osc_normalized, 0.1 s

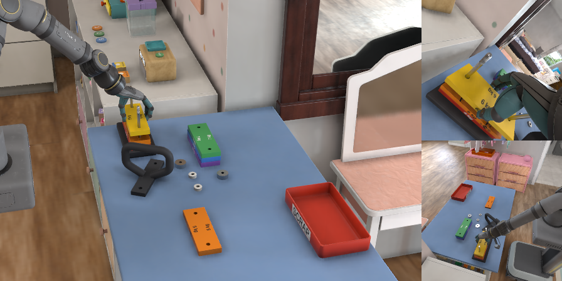R 479 272 83, 0 0 -100, 100 -1 0, 49, tips 13 10 105, 20 72 105, 5 72 105. Base. Camera 202 -1485 1081, 24 82 -52, 96 -27 2

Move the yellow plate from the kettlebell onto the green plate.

[-0.002, -0.001, 0.026, 0.000, 0.000, 0.000, 0.15, 0.000, 0.000, 0.000, 0.000, 0.000, 0.000, 0.000, 0.000, 0.000, 0.000, 0.000, 0.000]
